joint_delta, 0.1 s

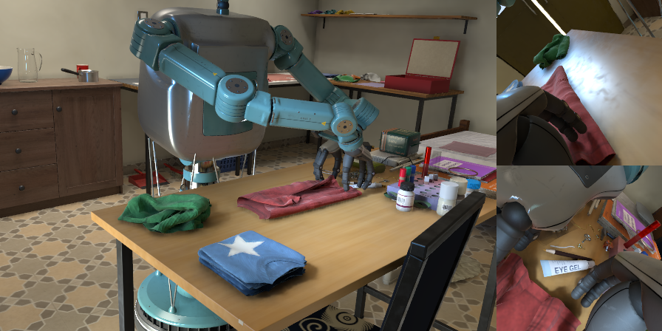R joints 72 -12 -73 44 77 -57 -40, 513 158 32, -1 -3 -100, 6 100 -3, 47, tips 15 16 124, 22 78 126, 4 78 125. L joints 35 44 -38 106 84 -74 -58, 409 162 32, -1 -8 -100, 6 99 -9, 47, tips 15 -16 125, 21 -78 126, 4 -78 126. Torso joints 252. Base. Camera 1250 -905 440, -72 64 -28, 66 75 4

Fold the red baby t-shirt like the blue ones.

R504495473481528519488499t500500500i500500500m501500500 L494496496488495508487500t500500500i500501500m500500500
